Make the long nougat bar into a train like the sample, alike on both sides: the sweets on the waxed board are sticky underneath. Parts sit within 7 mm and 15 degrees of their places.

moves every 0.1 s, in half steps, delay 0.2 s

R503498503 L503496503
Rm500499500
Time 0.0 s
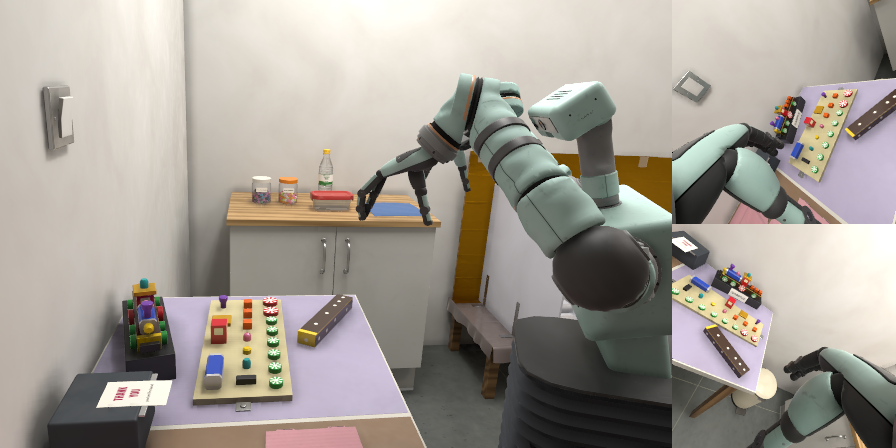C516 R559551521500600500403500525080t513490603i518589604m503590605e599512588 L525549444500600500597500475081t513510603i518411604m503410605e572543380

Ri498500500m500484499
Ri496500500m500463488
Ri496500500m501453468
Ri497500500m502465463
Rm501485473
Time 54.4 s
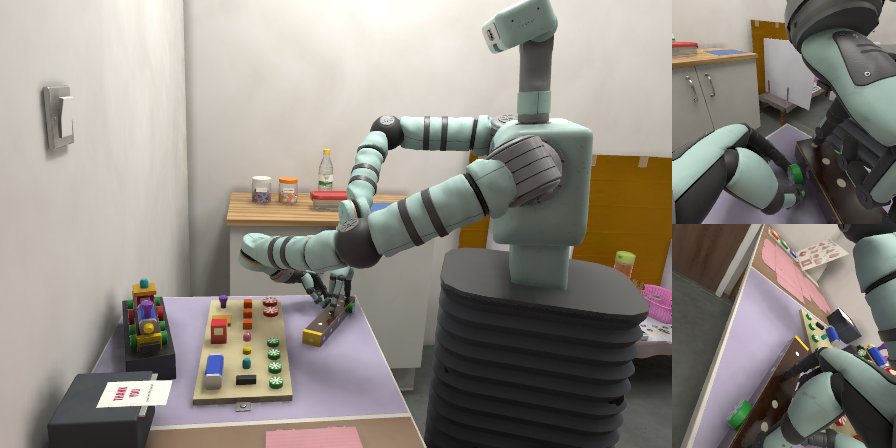C516 R507619516500600500462500408057t513490603i513582605m506536562e535531593 L499624527564571470467489406010t513477604i513446605m506463555e514570473

L511500496
L511500496
L511498496
L510498498
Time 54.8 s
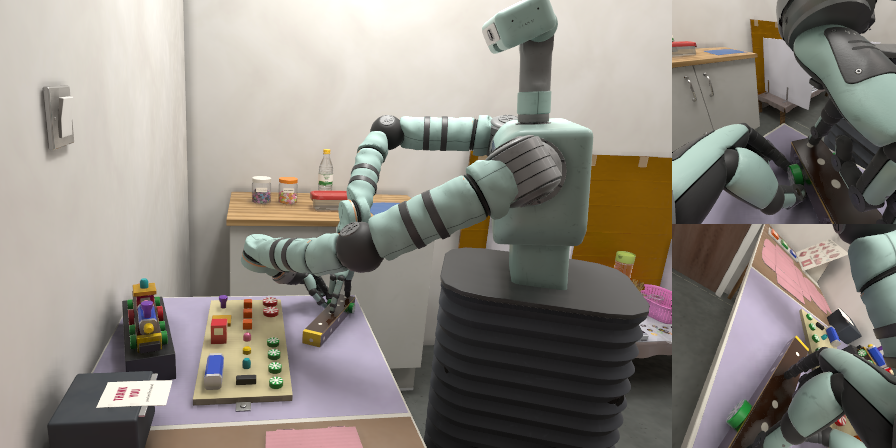C516 R507619516500600500462500408057t513490603i513582605m506536562e535531593 L501624526564571470467489406010t513477604i513446605m506463555e515571470

Ri501491502 L508498496
hold
hold
hold
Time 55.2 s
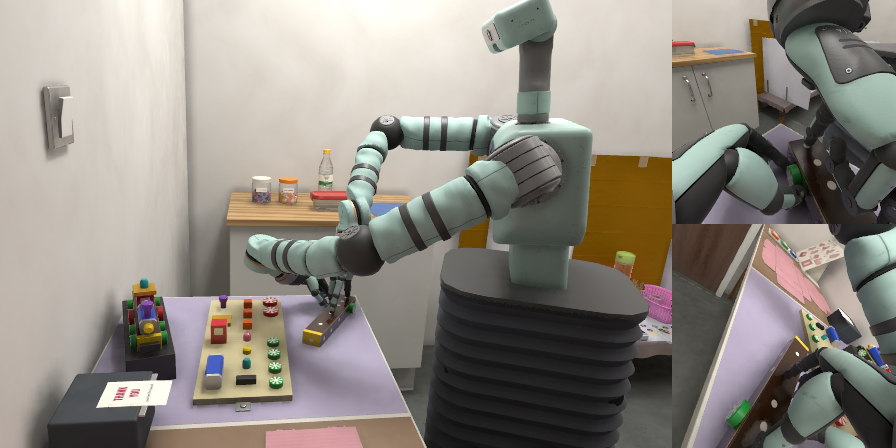C516 R507619517500600500462500407057t513490603i514583606m506536562e535531593 L502624525564571470467489406009t511476604i513446605m506463555e515572469

hold
Ri499492501
Lt502495499i501508498m500500499
Lt502496500i501506499
L503498500t500499500i500502500
L500498500t500501500i500499500m500500501
Ri499492501 Lt500501500i500499500m500500501
L500498500t500502500i500498500
L499498502t500503500i500498500
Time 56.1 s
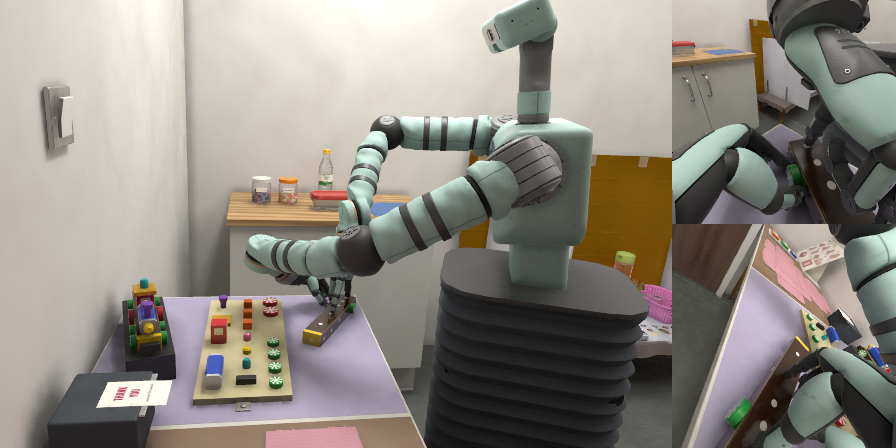C516 R507619516500600500462500407057t513490603i513583605m506536562e535531593 L502624525564571470467489406011t511477604i512444606m506463555e515572469

L497496500t500506500i500494500m500500501
Ri500491502 L492490504t501510500i500490499m500500504
L485482506i500491500m500500505
L477472509500490500500m500500505
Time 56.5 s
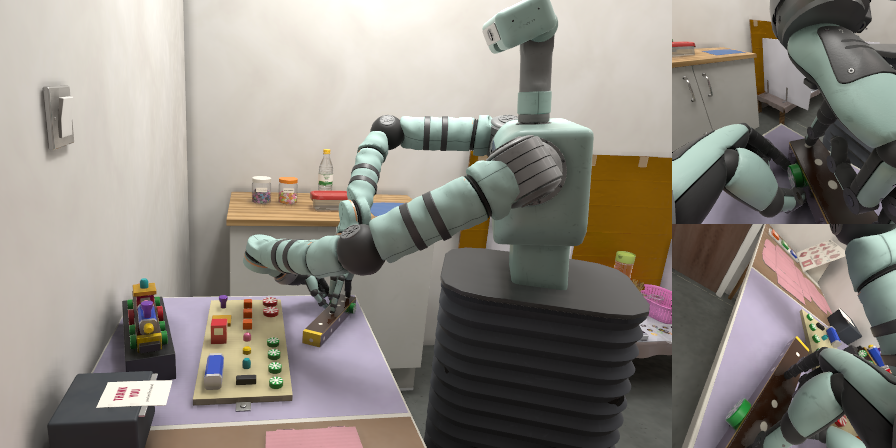C516 R507619516500600500462500407057t513490603i513583605m506536562e535531593 L501624525564571470467490406018t511482604i512440606m506463556e514571471

L467466509503480500500
Ri500492501 L459474497504472501500
L453484485504466501500m500500501
L453492479506462499500
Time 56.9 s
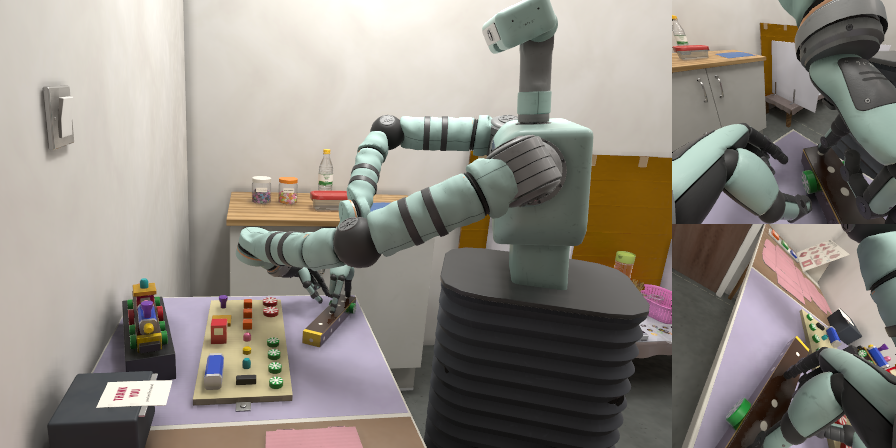C516 R507619516500600500462500407057t513490603i513583606m506536562e535531593 L495619527566571477477491403028t512488604i512433606m506463561e513568470

L452494476506462499500
L452494476506462502500
L454492477506464502500
L454492477504464501500
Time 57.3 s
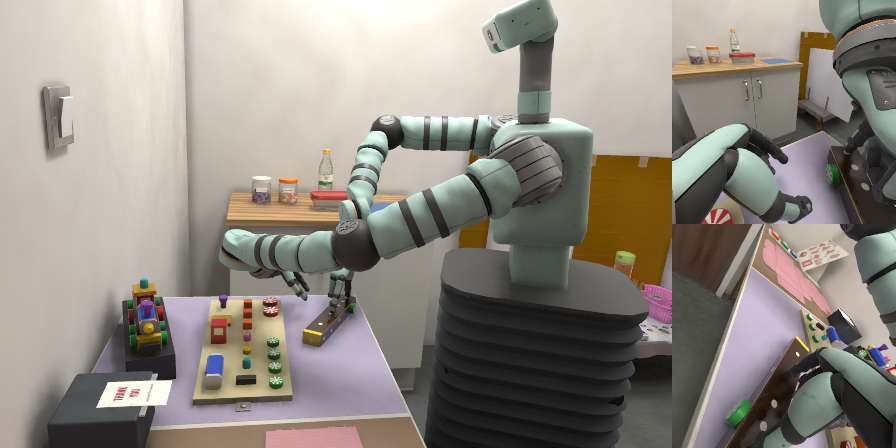C516 R507619516500600500462500407057t513490603i513582605m506536562e535531593 L484617523570572499505494400028t512489604i512433606m506463562e513568462

L453494479504462501500
L455494479506462502500
L455494479506464502500
Ri499491501 L454494477506462499500
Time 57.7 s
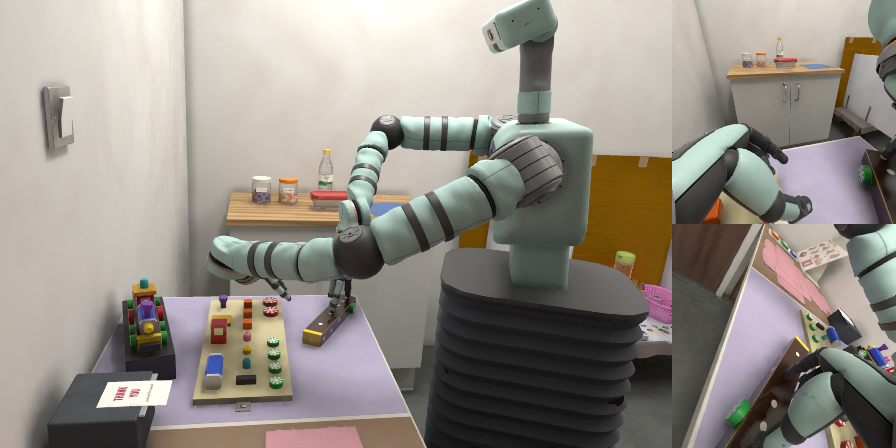C516 R507619516500600500462500407057t513490603i513582605m506536562e535531593 L473616519566572522533498406028t512489604i512433606m506463562e514569454

L455492479506464499500
L464494484504470501500
L476496491503478503500
L488498495
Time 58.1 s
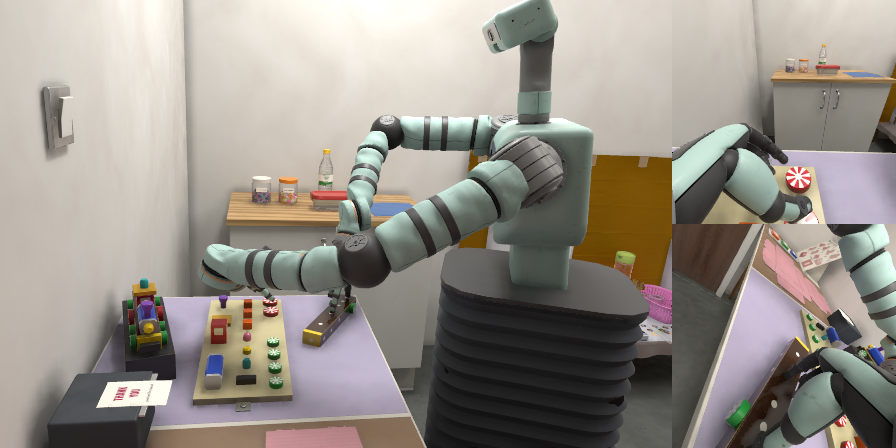C516 R507619516500600500462500407057t513490603i513582605m506536562e535531593 L463615515557571541557502418028t512489604i512433606m506463562e515570449

hold
hold
hold
Ri500492502
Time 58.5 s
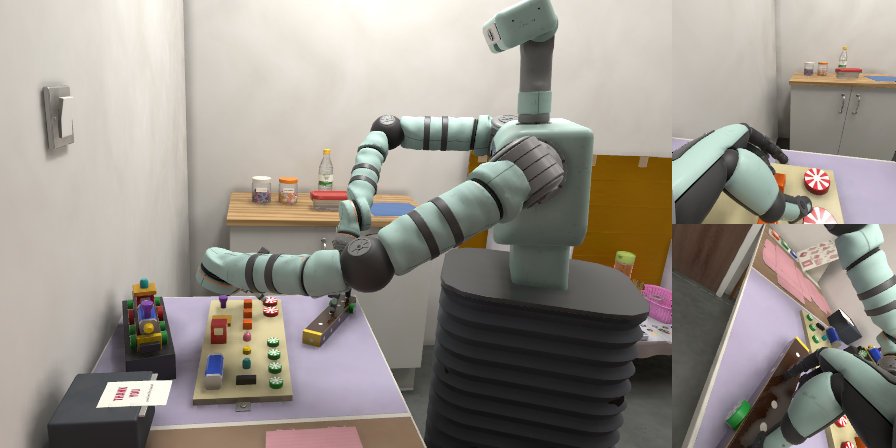C516 R507619516500600500462500407057t513490603i513582605m506536562e535531593 L460615514554571546562503422028t512489604i512433606m506463562e516570448

hold
L502496501
hold
Ri500492501
Ri500493501
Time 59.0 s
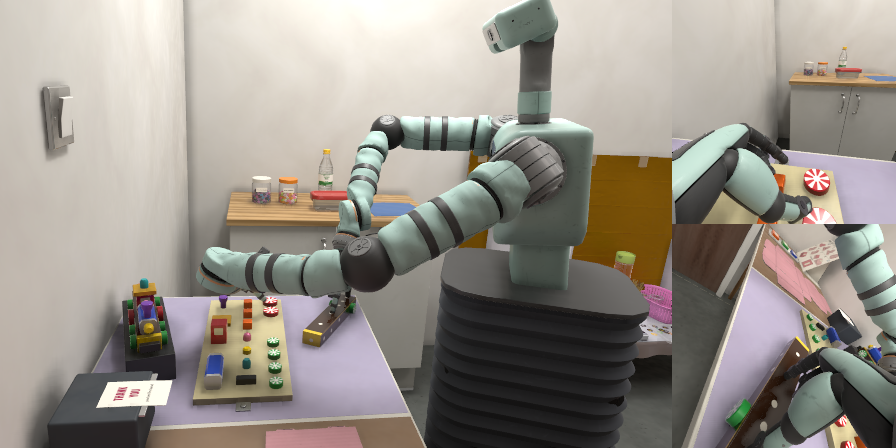C516 R507619516500600500462500407057t513490603i513582606m506536562e535531593 L460615514554571546562503422028t512489604i512433606m506463562e516570448

L503498503
hold
Ri500494501 L502498501
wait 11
L508502509
L516506518
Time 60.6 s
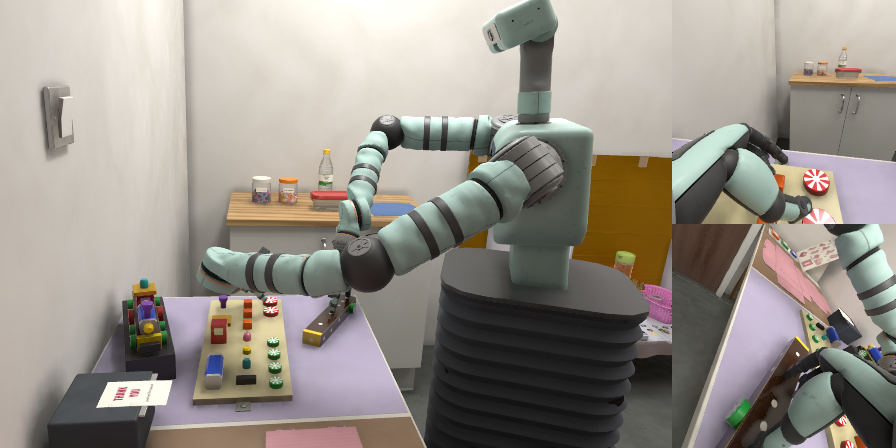C516 R507619516500600500462500407057t513490603i513583606m506536562e535531593 L460615514554571546562503422028t512489604i512433606m506463562e516570448

L522512526
L529516531
L527520527
L517520520
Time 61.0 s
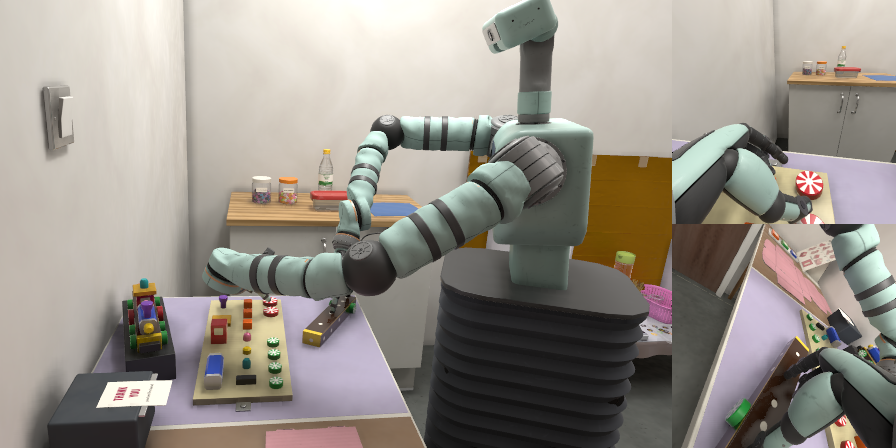C516 R507619516500600500462500407057t513490603i513583606m506536562e535531593 L464617519554571546562503422028t512489604i512433606m506463562e518573448

L510516510
Ri500493501 L503512503500498500500
hold
hold
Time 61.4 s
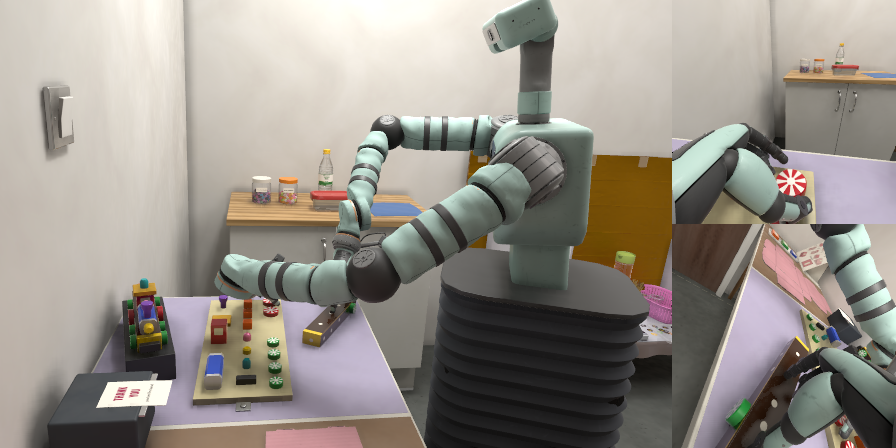C516 R507619516500600500462500407057t513490603i513583605m506536562e535531593 L467621522554571546562503422028t512489604i512433606m506463562e519576449

hold
hold
Ri500492501
hold
hold
Ri500491502
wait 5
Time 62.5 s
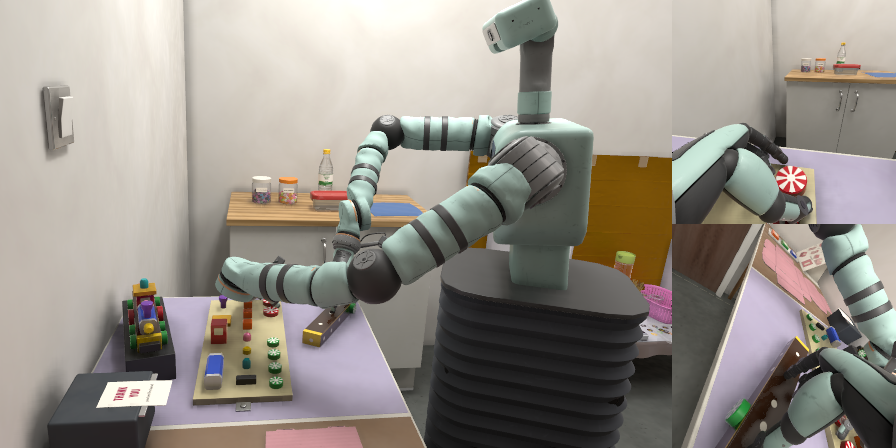C516 R507619516500600500462500407057t513490603i513582605m506536562e535531593 L467622522553571546563503422028t512489604i512433606m506463562e519576449

Ri499492501
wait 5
Ri500492501
hold
hold
Lt500496501i500504500
L500500500t500495501i500505500
Lt500495500i500505499
Lt499495500i500506500
Lt499495500i500505500
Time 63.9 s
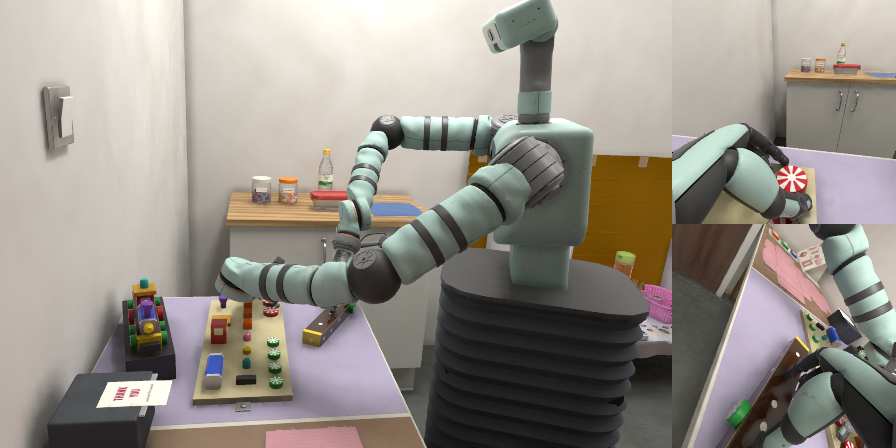C516 R507619516500600500462500407057t513490603i513582605m506536562e535531593 L467622522553571546563503422022t513485605i512437605m506463562e519576449

Lt499495500i500505500
Lt499498500i500501500
Lt500496499i501505499
Lt499493498i501508498m500500497
Ri500492502 L500498503t499494499i501507499
L499496504t499495499i500505499
L498496506m500500497
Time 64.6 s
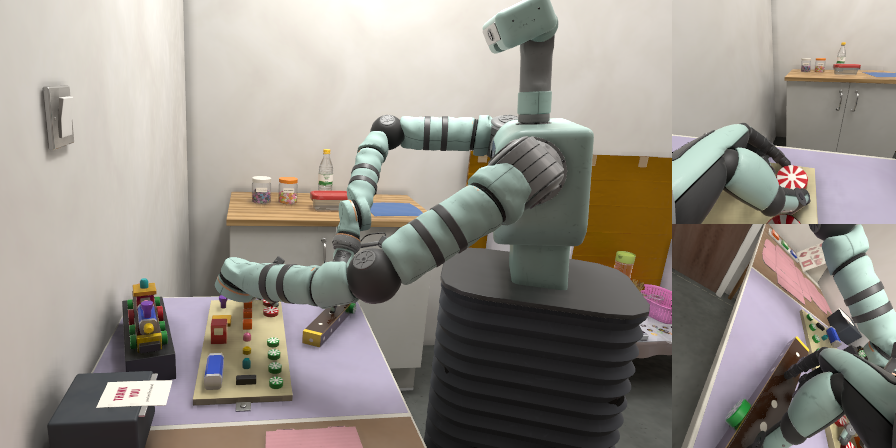C516 R507619516500600500462500407057t513490603i513582605m506536562e535531593 L467622522553571546563503422017t514482605i513441605m506463560e519576449

L498494506
L496492507i501503500
L498486506499502502500
Ri500494501 L502478501499504504500
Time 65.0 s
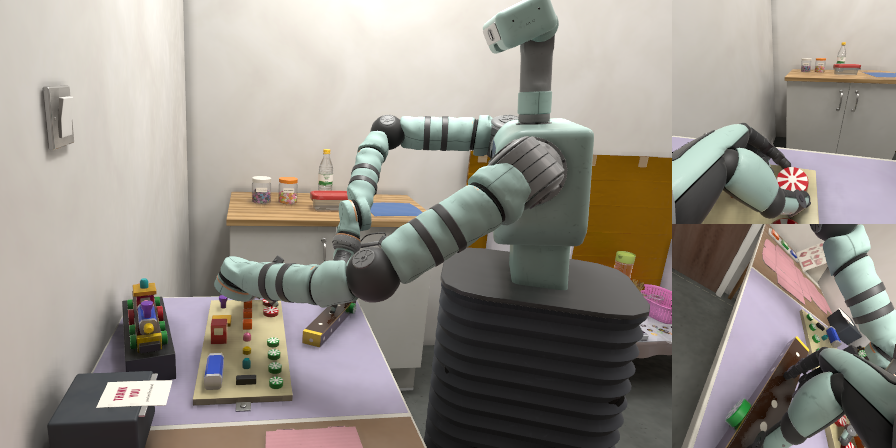C516 R507619516500600500462500407056t513490603i513582606m506536562e535531593 L466622523553571546563503422018t513483605i512442605m506463557e518575451

L509472489497508516500e499488470
Ri500494501 L517470480496514527500e503486453
Ri500495501 L525476469493518531500e511492446
L532482461494518529500t502495500i500505499e517496444
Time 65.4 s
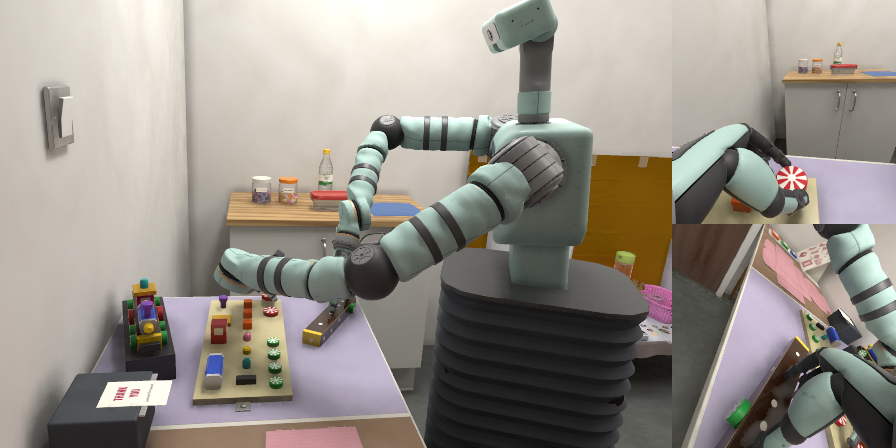C516 R507619517500600500462500407057t513490603i513583606m506536562e535531593 L467617522549576542559507419017t512482604i513441606m506463557e518573444

L532484459496518530500t502494499i500506498
Ri500496500 L533486460496518530500
L533488460494518529500t501493499i501507499m500500499
L533488460493518531500t500492499i501507499m500500498
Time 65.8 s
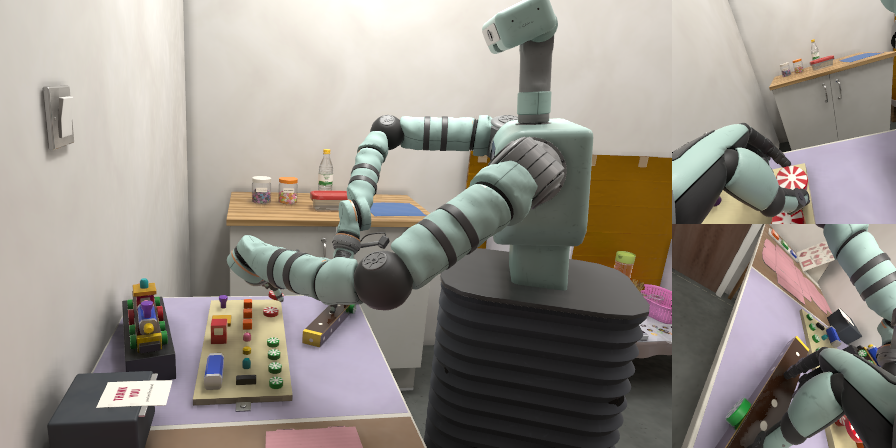C516 R507619516500600500462500407057t513490603i513583606m506536562e535531593 L473614513534588533545516412017t514482605i512441605m506463557e524572431

L535488461493518531500
Ri500494501 L536490462494518529500
L536492465494518529500
Ri500493502 L538494467493518531500
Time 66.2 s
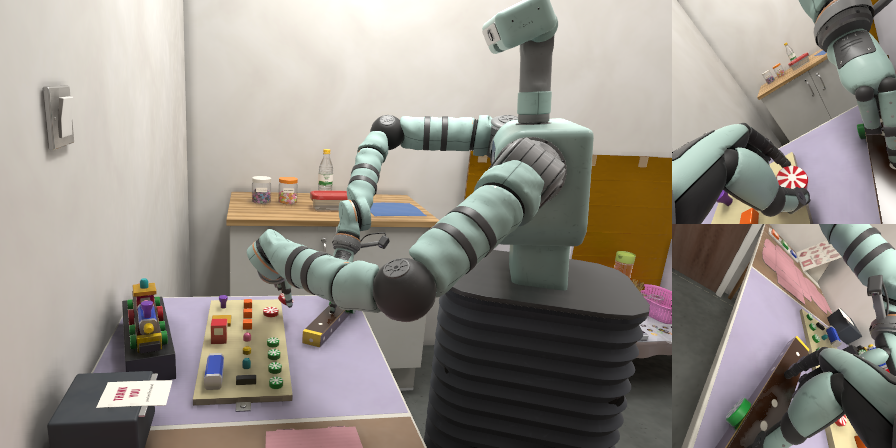C516 R507619516500600500462500407057t513490603i513583605m506536562e535531593 L480612504516596525528520406017t514482605i513441605m506463555e530570420

Ri500492502 L541496469493518531500
Ri500491502 L543498470494518529500
L546502473494518529500
L548502477494518529500
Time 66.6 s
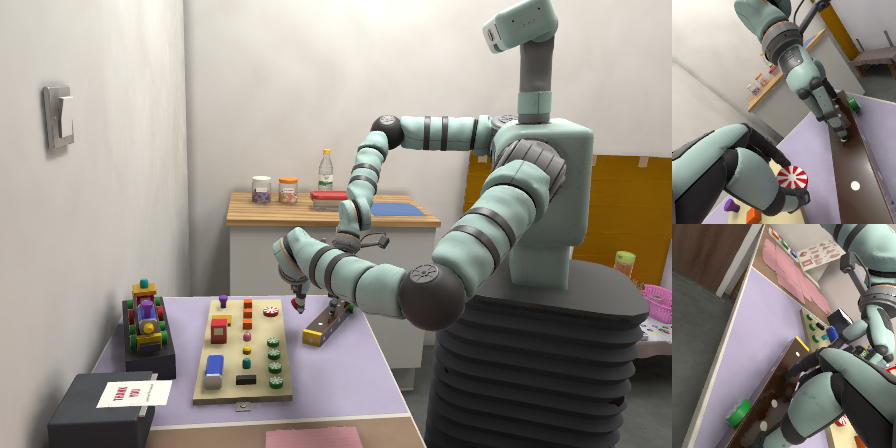C516 R507619516500600500462500407057t513490603i513583605m506536562e535531593 L488612496496598519510519402017t514482605i513441605m506463555e539568410

L549504478493518531500t500493499
L549504478493518531500t500494499i501506499
L550506484494518529500t500495499
L549508491494518529500i501505499m500500501
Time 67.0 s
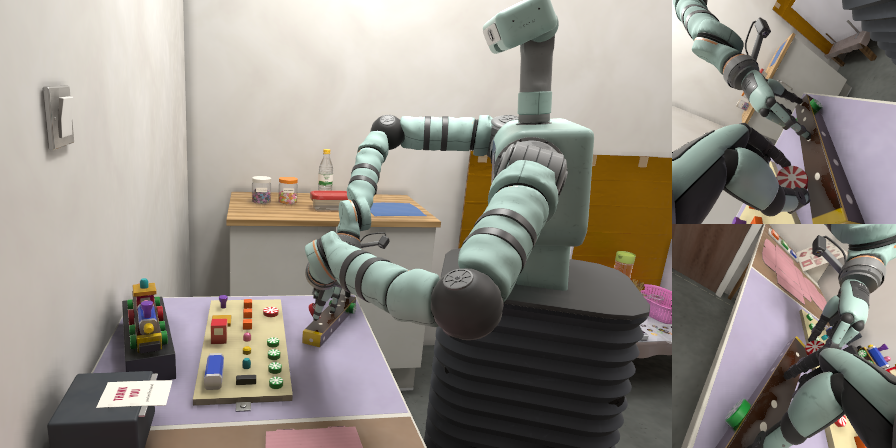C516 R507619516500600500462500407057t513490603i513582606m506536562e535531593 L498613491475595516493515401017t514482605i513441605m506463555e549566402

L546510501493518531500i500505499
L545514514493516531500t500495499m500500502
L541518532494516529500
L538520545494518529500
